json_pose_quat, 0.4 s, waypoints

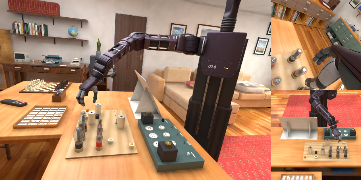R 545 -505 998, -1 1 -100, 96 -27 -2, 43, tips 12 11 104, 20 67 105, 5 68 105, -8 33 55, -17 33 50. Base. Camera 1006 -31 1259, -85 -44 -28, -48 87 8
{"arm": {"position": [0.545, -0.505, 0.998], "rotation": [0.007, -0.796, -0.605, 0.003], "gripper": 0.043, "thumb": [0.012, 0.011, 0.104], "index": [0.020, 0.067, 0.105], "middle": [0.005, 0.068, 0.105], "ring": [-0.008, 0.033, 0.055], "little": [-0.017, 0.033, 0.050]}, "base": [0.000, 0.000, 0.000]}

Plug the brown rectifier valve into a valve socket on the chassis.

{"arm": {"position": [0.575, -0.525, 0.995], "rotation": [0.008, -0.846, -0.532, 0.004]}}
